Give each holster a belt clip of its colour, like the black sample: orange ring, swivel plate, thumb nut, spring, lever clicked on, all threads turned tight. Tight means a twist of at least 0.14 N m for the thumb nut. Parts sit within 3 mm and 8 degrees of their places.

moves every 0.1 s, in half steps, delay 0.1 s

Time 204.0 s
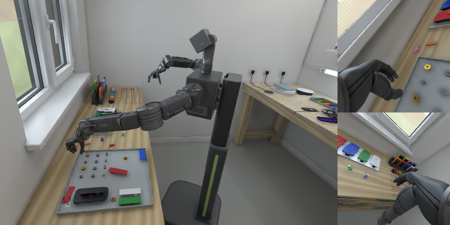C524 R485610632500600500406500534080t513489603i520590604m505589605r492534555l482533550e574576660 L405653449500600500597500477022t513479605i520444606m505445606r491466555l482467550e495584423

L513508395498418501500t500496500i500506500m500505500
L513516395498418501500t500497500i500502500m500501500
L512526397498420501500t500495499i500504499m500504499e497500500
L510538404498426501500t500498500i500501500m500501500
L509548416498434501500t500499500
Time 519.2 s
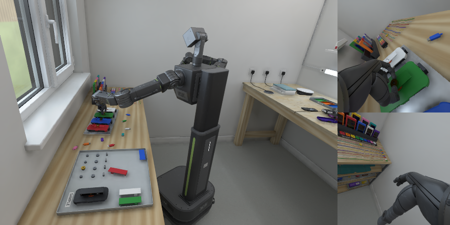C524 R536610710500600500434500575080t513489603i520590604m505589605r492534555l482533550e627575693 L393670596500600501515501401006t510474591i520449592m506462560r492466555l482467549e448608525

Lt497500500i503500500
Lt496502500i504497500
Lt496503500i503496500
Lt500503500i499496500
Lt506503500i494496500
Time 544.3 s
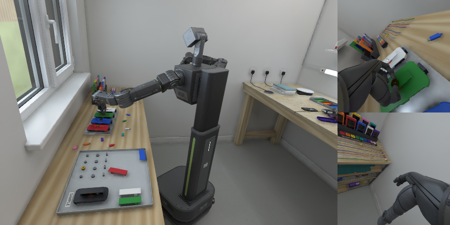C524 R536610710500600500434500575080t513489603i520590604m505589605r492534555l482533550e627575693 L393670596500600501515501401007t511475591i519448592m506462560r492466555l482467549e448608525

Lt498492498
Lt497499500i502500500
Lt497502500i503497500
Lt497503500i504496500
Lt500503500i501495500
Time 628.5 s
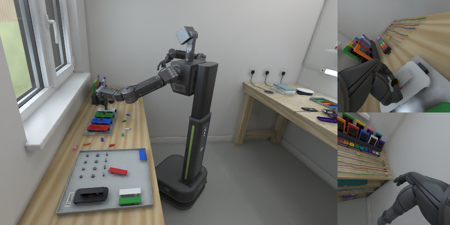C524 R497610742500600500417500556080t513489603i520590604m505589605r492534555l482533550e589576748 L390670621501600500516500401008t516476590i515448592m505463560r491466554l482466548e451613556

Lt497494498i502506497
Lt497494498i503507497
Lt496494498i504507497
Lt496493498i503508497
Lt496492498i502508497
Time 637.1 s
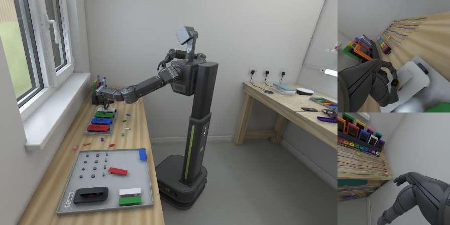C524 R497610742500600500417500556080t513489603i520590604m505589605r492534555l482533550e589576748 L390670621501600500516499401005t507474591i522450592m505462560r491466554l482466548e451613556

Lt496502500i503497500
Lt498503500
Lt503504500i497496500
Lt509504500i492495500
Lt511503500i489496500
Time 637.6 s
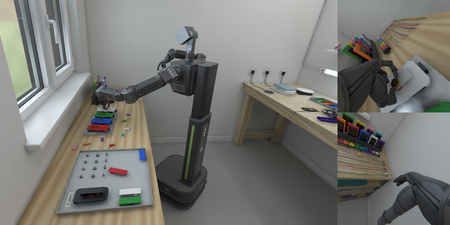C524 R496610742500600500417500556080t513489603i520590604m505589605r492534555l482533550e589576748 L390670621501600500516499401008t504476591i525447593m505462560r491466554l482466548e451613556

Lt509501499i493499499
Lt505498499i497504499
Lt501494498i500507498
Lt500492498i501509498
Lt498494499
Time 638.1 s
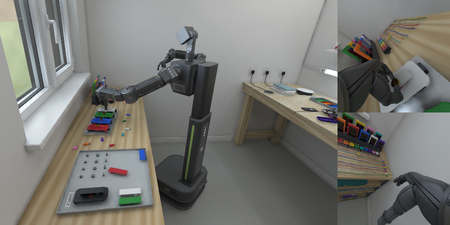C524 R497610742500600500417500556080t513489603i520590604m505589605r492534555l482533550e589576748 L390670621501600500516499401009t516476590i515447592m505463560r491466554l482466548e451613556

hold
Lt497494498i502507497
Lt497494498i503507497
Lt496493498i503507497
Li503507497
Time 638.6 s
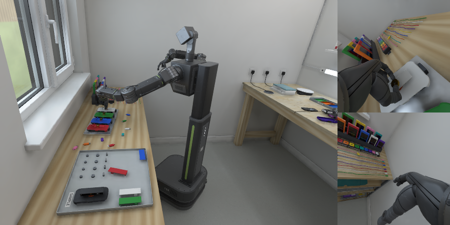C524 R497610742500600500417500556080t513489603i520590604m505589605r492534555l482533550e589576748 L390670621501600500516499401008t513476591i517448592m505462560r491466554l482466548e451613556

Lt497492498i502507497
Lt498492498i502508497
Lt498492498
Lt496499500i502501500
Lt496502500i502497500
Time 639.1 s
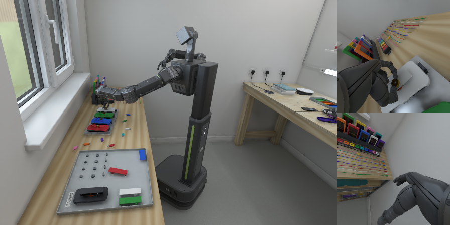C524 R497610742500600500417500556080t513489603i520590604m505589605r492534555l482533550e589576748 L390670621501600499516499401004t507474591i524451592m505462560r491466554l482466548e451613556

Li502496500
Lt501503500i499495500
Lt507504500i494495500
Lt511504500i490496500
Lt510502500i491498500
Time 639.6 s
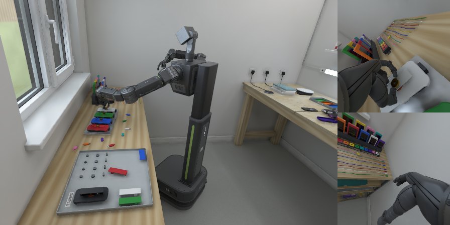C524 R497610742500600500417500556080t513489603i520590604m505589605r492534555l482533550e589576748 L390670621501600500516499401010t506476591i523446592m505462560r491466554l482466548e451613556

Lt506499500i495502500
Lt502496499i499506499
Lt501493498i501509498
Lt499493498
Li501506498
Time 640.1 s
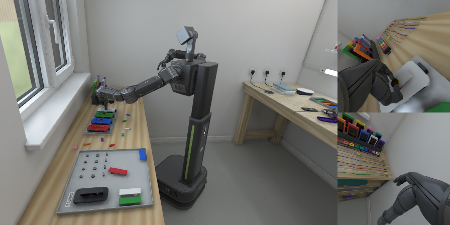C524 R497610742500600500417500556080t513489603i520590604m505589605r492534555l482533550e589576748 L390670621501600500516500401008t516476590i515448592m505463560r491466554l482466548e451613556

Lt498494498i502506498
Lt497494498
Lt496494498i503507497
Lt496493498i503507497
Lt496493498i503508497
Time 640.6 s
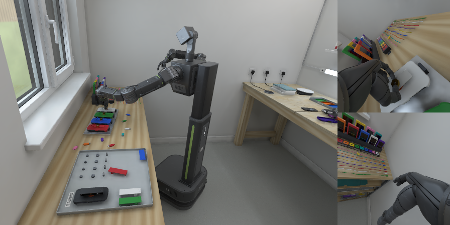C524 R497610742500600500417500556080t513489603i520590604m505589605r492534555l482533550e589576748 L390670621501600500516499401007t512475591i518448593m505462560r491466554l482466548e451613556

Lt497492498i502508497
Lt498492498
Lt497498500i502502500
Lt496501500i502499500
Lt496502500i503497500
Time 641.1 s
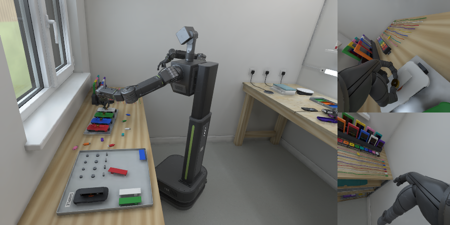C524 R497610742500600500417500556080t513489603i520590604m505589605r492534555l482533550e589576748 L390670621501600500516499401004t506473591i524451592m505462560r491466554l482466548e451613556

Lt499503500i501496500
Lt505503500i497495500
Lt510504500i492495500
Lt511503500i490497500
Lt508501499i493500499
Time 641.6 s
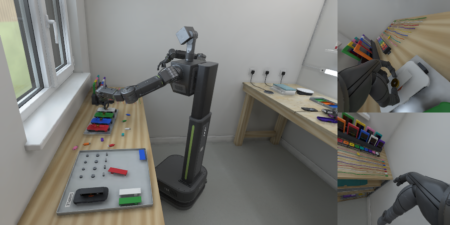C524 R497610742500600500417500556080t513489603i520590604m505589605r492534555l482533550e589576748 L390670621501600500516499401012t511478591i520444592m505462560r491466554l482466548e451613556

Lt504497499i497504499
Lt501494499i500508499
Lt500493499i501509499
Lt498495499i501507498
hold
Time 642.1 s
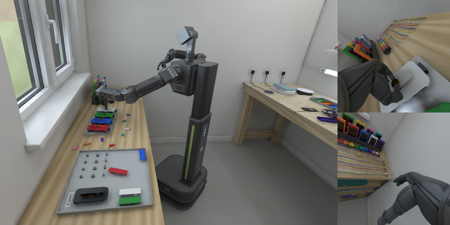C524 R497610742500600500417500556080t513489603i520590604m505589605r492534555l482533550e589576748 L390670621501600500516500401008t516476591i515448593m505463560r491466554l482466548e451613556

Lt497494498i502506497
Lt496494498i503507497
Lt496493498i504507497
Lt495493498
Lt496492498i502508497
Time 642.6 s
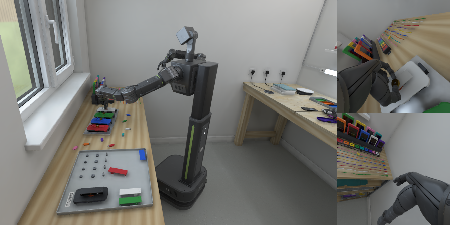C524 R497610742500600500417500556080t513489603i520590604m505589605r492534555l482533550e589576748 L390670621501600500516499401007t512475591i519448593m505462560r491466554l482466548e451613556

Lt497492498i501508497
hold
Lt499495499i500504498
Lt497500500i501500499
Lt495502500i502497500
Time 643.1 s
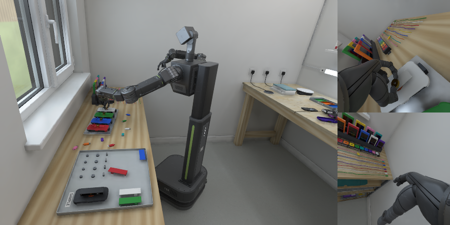C524 R497610742500600500417500556080t513489603i520590604m505589605r492534555l482533550e589576748 L390670621501600499516499401004t507473591i524451592m505462560r491466554l482466548e451613556

Lt497503500i502496500
Lt502504500i498495500
Lt508503500i494495500
Lt510503500i491496500
Lt499500500i501500500
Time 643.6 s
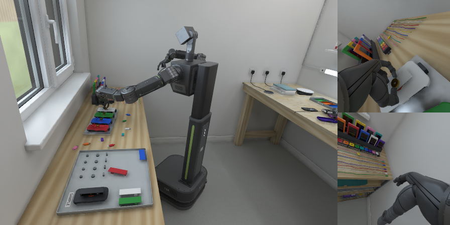C524 R497610742500600500417500556080t513489603i520590604m505589605r492534555l482533550e589576748 L390670621501600500516499401011t509477591i521445592m505462560r491466554l482466548e451613556

Lt500501500i499499500m500500501
Lt503501500i496498500m500501502r500500501l500500501
hold
Lt504495500i497506499l501501501
Lt501495500i499506500
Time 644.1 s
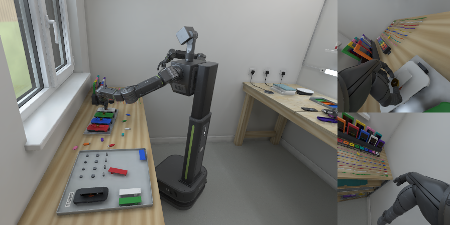C524 R497610742500600500417500556080t513489603i520590604m505589605r492534555l482533550e589576748 L390670621501600500516499401013t514479591i515443592m505463562r491466555l482466549e451613556

Li500506500
Lt500502499i500501499
Lt500499499i500503498m500500499r500500499
Lt500497498i500504497m500500497r500500497l500500498
Li501504498
Lt501496499i501505499m500500497l500500498
Li501505498m500500497r500500498l500500498
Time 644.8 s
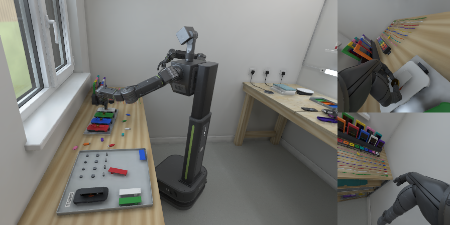C524 R497610742500600500417500556080t513489603i520590604m505589605r492534555l482533550e589576748 L390670621501600500516499401008t514476590i515448591m506463560r492466553l482467548e451613556

Lt500496499r500500498
Lm500500497r500500498l501499498
hold
Lm500500498r500499498l500499498
hold
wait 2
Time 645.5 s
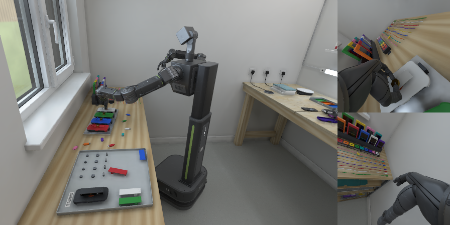C524 R497610742500600500417500556080t513489603i520590604m505589605r492534555l482533550e589576748 L390670621501600500516499401007t514476591i515448592m506463555r492465549l482466544e451613556

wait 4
Lt500497499i500502499m500500501r500500501l500500501
Lt500502500i500496500m500500502r500500502
Lt500503500i500495500m500500503l500500502
Lt501503500r500500502
Li499498500m500500502
Lt501500500r500501502l501501501
Li500501500m500500501l501501501
Lt501498500i501503500m500500501
Lt500495499i501507499m500500501r500500501l500500501
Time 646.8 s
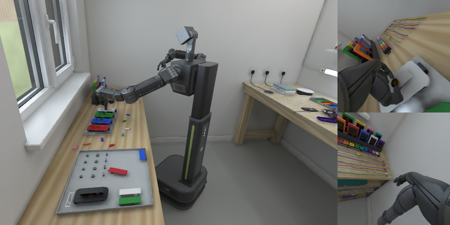C524 R497610742500600500417500556080t513489603i520590604m505589605r492534555l482533550e589576748 L390670621501600500516499401012t516478590i514443592m506463559r492466553l482466547e451613556

Lt500492498i501509498m500500501
Lt499494499
Lt498494499m500500501r500500501
Li502506497
Lt497494498i503507497
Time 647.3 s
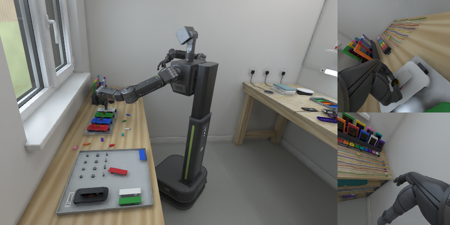C524 R497610742500600500417500556080t513489603i520590604m505589605r492534555l482533550e589576748 L390670621501600500516499401007t515475591i515447592m506464560r492466554l482466548e451613556

Lt496494497i504507497
Lt495493498l500500501
Lt495492498i502508497
Li501508498
Lt497492498
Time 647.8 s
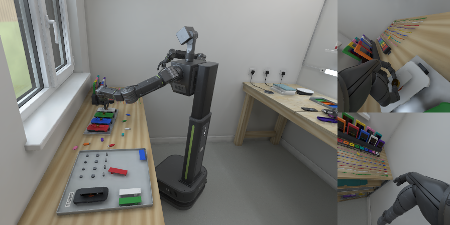C524 R497610742500600500417500556080t513489603i520590604m505589605r492534555l482533550e589576748 L390669621501600500516500401005t510474591i521449592m506464560r492466554l482466549e451613556

Lt499494498i500506498
Lt497497499i501502499
Lt495501499i503497500
hold
Lt500503500i500495500
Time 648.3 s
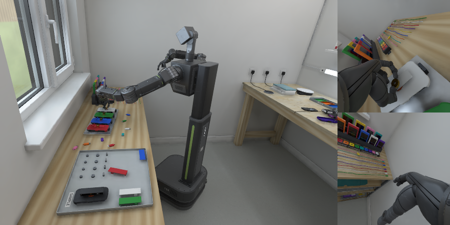C524 R497610742500600500417500556080t513489603i520590604m505589605r492534555l482533550e589576748 L390670621501600499516499401004t504474591i525450592m506464560r492466554l482466549e451613556

Lt505503500i495495500
Lt509503500i491496500
Lt509503500i491497500
Lt499500500i500499500
Lt502502500i498498500m500500502r500500501l500500501
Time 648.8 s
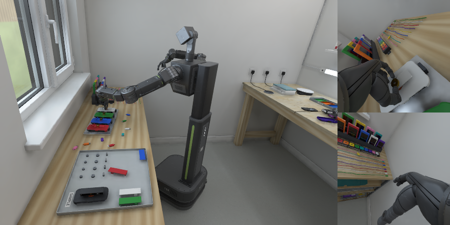C524 R497610742500600500417500556080t513489603i520590604m505589605r492534555l482533550e589576748 L390670621501600500516499401012t513478591i516443592m506464560r492466554l482466549e451613556

hold
Lt503503500i496498500
Ll501501501
L503500500501496502500
L502500499501470502500
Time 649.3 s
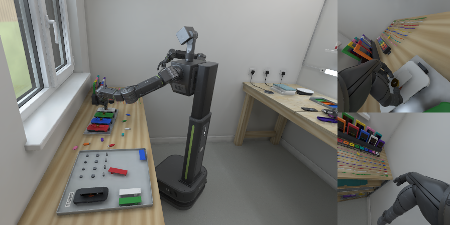C524 R497610742500600500417500556080t513489603i520590604m505589605r492534555l482533550e589576748 L390670621501600500516500401016t514480591i514441592m506464562r492466555l482467550e451613556

L500502497500442503500
L500500494500418500500
L503498497501414502500t500497500i500503500
L503496500503436500500t501495500i501506500
hold
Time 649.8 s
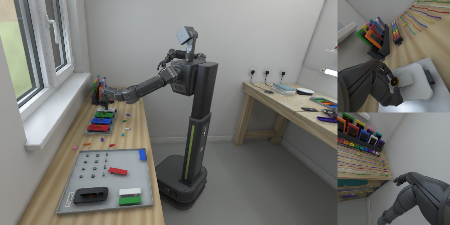C524 R497610742500600500417500556080t513489603i520590604m505589605r492534555l482533550e589576748 L390670620500600499556499417014t514479591i514443592m506464562r492466555l483467550e453611550

L501498502i501506500
L502500499501496502500t500498500i501506500
Lt500499499i501504498
Lt501489494i502512492m500500498r500499498l500500498
Lt502480489i504519486m500500497r500500497
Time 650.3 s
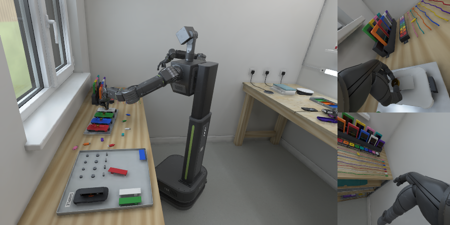C524 R497610742500600500417500556080t513489603i520590604m505589605r492534555l482533550e589576748 L390670621499600500564501423008t515476590i515448592m506464562r492466555l483467550e454610548

Lt503478488i505521484l500500498
Lt503476487i506523483m500500497r500500498l501500498
Lt503476486r500500498l501500498
Lm500500497r500500498
Li506524482r500500498l500500498
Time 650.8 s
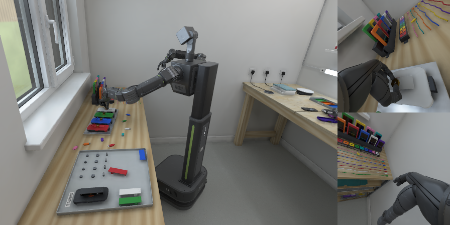C524 R497610742500600500417500556080t513489603i520590604m505589605r492534555l482533550e589576748 L390670621500600500564501423007t514475590i515448593m506463557r492466551l483467547e454610548

hold
L502500499m500500498r500500498l500500498
L502500499500506500500
L502500499499516498500
L502500499499526498500m500499498r499499499l500499499
L502500499500532500500
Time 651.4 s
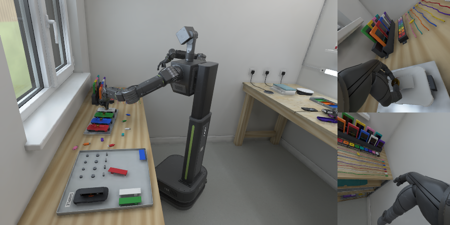C524 R497610742500600500417500556080t513489603i520590604m505589605r492534555l482533550e589576748 L390670621500600500560500420007t515475591i515448593m506463554r492467549l483467544e454610549

L502500499500534500500
L500500500500536500500
L501500502500536500500r500499499l500499499
L501500502501536502500
L502500499501536502500
